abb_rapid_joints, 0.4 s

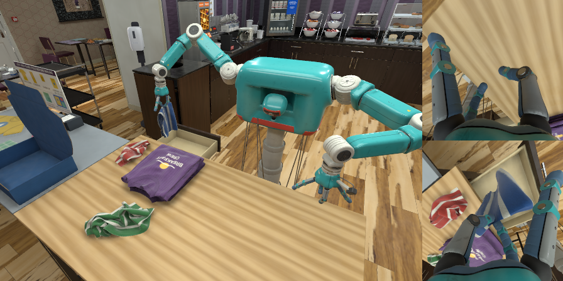R joints 43 133 -86 108 -62 50 53, 174 -671 1018, 2 -5 -100, -24 97 -6, 0, tips 0 -4 122, 95 0 110, 0 9 123, -95 0 110. L joints 61 67 -65 111 -97 84 68, 421 293 959, 0 0 -100, 98 19 0, 33, tips 0 23 123, 91 0 113, 0 -23 123, -96 0 108. Torso joints 509. Base. Camera 1112 249 1590, -71 -44 -55, -51 86 -2
T_ROB_R: MoveAbsJ [42.6,132.8,-85.7,107.8,-62.1,49.6,53.2], vmax, fine, tool0;
T_ROB_R: g_MoveTo 0.4;
T_ROB_R: Set_thumb [0.0,-4.3,121.9];
T_ROB_R: Set_index [95.2,0.0,109.5];
T_ROB_R: Set_middle [0.0,9.5,123.0];
T_ROB_R: Set_ring [-94.7,0.0,109.9];
T_ROB_L: MoveAbsJ [61.2,66.5,-64.9,111.3,-97.1,83.9,68.0], vmax, fine, tool0;
T_ROB_L: g_MoveTo 32.6;
T_ROB_L: Set_thumb [0.0,23.1,123.1];
T_ROB_L: Set_index [91.0,0.0,113.0];
T_ROB_L: Set_middle [0.0,-22.9,123.4];
T_ROB_L: Set_ring [-96.0,0.0,108.3];
Set_torso [508.6];
Set_base [0.0,0.0,0.0];

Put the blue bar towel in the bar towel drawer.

T_ROB_R: MoveAbsJ [42.1,133.4,-87.8,107.8,-61.0,47.7,53.4], vmax, fine, tool0;
T_ROB_R: g_MoveTo 0.0;
T_ROB_R: Set_thumb [0.0,-0.4,119.8];
T_ROB_R: Set_index [96.5,0.0,108.0];
T_ROB_R: Set_middle [0.0,0.5,118.3];
T_ROB_R: Set_ring [-96.1,0.0,108.2];
T_ROB_L: g_MoveTo 32.1;
T_ROB_L: Set_thumb [0.0,22.9,123.1];
T_ROB_L: Set_index [94.7,0.0,109.5];
T_ROB_L: Set_middle [0.0,-22.9,122.9];
T_ROB_L: Set_ring [-95.9,0.0,108.5];
